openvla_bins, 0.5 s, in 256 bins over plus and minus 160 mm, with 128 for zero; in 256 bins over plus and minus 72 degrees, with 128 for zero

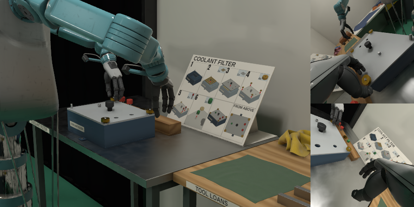R 22 24 1416, 0 97 24, 47 -21 86, 49, tips 16 15 124, 23 79 125, 6 79 125. L -170 -33 1784, 0 97 23, -58 -19 80, 48, tips 15 -15 124, 24 -79 125, 6 -78 125. Base. Camera 511, 0 -97 -24

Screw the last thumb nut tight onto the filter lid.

128 128 128 128 128 128 129 128 128 128 128 128 128 128 128 128 128 121 126 129 115 126 103 128 124 128 127 130 128 128 130 128 128 128 128
